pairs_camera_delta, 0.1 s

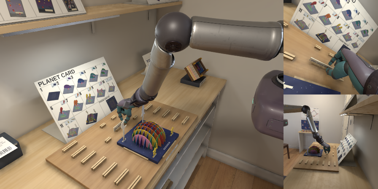R -87 121 996, -10 84 53, -76 -40 50, 4, tips 16 33 124, 16 60 126, 6 44 74, -10 40 66, -21 39 59. Base. Camera 632, 1 -88 -48

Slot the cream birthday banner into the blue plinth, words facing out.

position x=+0 y=+2 z=+1 rotation rx=+0.0 ry=+0.0 rz=+0.1 grip=-4 thumb thumb_x=+0 thumb_y=+3 thumb_z=+0 index index_x=+1 index_y=-5 index_z=+0 middle middle_x=+0 middle_y=+0 middle_z=+0 ring ring_x=+0 ring_y=+0 ring_z=+0 little little_x=+0 little_y=+0 little_z=-1 | base forward=+0 left=+0 turn_left=+0.0
